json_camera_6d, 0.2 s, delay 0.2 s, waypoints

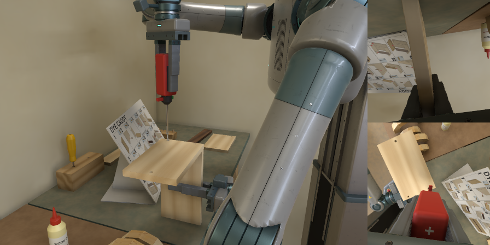R -44 -98 742, -1 96 28, -63 -22 74, 42. L -30 182 822, -94 -11 33, -35 28 -90, 15. Base. Camera 538, 0 -95 -30
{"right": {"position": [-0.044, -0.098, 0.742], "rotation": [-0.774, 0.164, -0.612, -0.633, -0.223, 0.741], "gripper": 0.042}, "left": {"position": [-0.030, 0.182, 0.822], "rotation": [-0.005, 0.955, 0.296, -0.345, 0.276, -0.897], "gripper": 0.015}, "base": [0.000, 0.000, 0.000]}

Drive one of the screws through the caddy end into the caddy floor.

{"right": {"position": [-0.044, -0.082, 0.748], "rotation": [-0.774, 0.169, -0.610, -0.633, -0.228, 0.740], "gripper": 0.032}, "left": {"position": [-0.030, 0.182, 0.822], "rotation": [-0.003, 0.955, 0.297, -0.346, 0.277, -0.896], "gripper": 0.000}, "base": [0.000, 0.000, 0.000]}
